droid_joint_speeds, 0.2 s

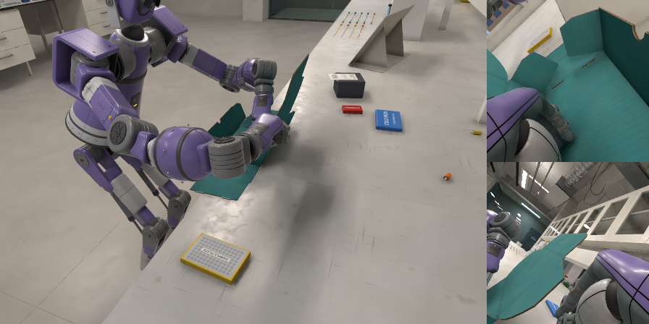R joints 93 34 -26 42 119 -88 -77, 635 -215 1059, 17 67 -72, 17 70 69, 0, tips 14 42 124, 21 51 126, 4 50 125, -12 51 122. L joints 76 28 -42 101 70 -81 -32, 514 41 918, 10 1 -99, -18 98 -1, 39, tips 15 -20 124, 21 -74 125, 4 -74 125, -12 -75 122. Torso joints 411. Base. Camera 836 -922 1479, -31 77 -55, 93 36 -2

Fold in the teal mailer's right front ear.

[-0.25, -0.04, -0.21, 0.74, 0.09, 0.58, 0.34, 1.00, 0.011, 0.073, -0.047, -0.002, -0.042, -0.023, 0.002, -0.020, -0.013, 0.000, 0.000, 0.000, -0.02, 0.00, 0.00, -0.02, 0.00, 0.01, -0.02, 0.63, 0.000, 0.000, 0.000, 0.000, 0.000, 0.000, 0.000, 0.000, 0.000, 0.000, 0.000, 0.000, 0.006, 0.000, 0.000, 0.00]
